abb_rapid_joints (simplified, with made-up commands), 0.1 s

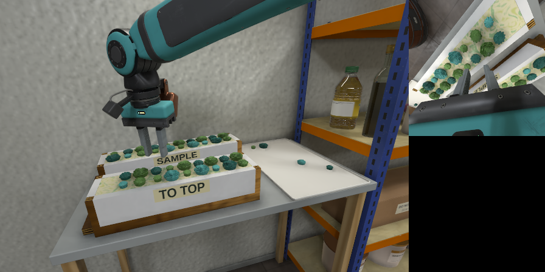R joints -44 19 84 -6 75 74, 648 531 147, 10 -5 -99, 48 88 0, 31. Camera 184 507 334, 92 -20 -33, -23 -97 -5
MoveAbsJ [-43.7,18.9,84.3,-6.0,74.6,73.9], v10, fine, tool0;
g_MoveTo 31.3;

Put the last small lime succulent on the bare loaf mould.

MoveAbsJ [-40.4,17.1,87.2,-9.3,70.7,61.7], v300, fine, tool0;
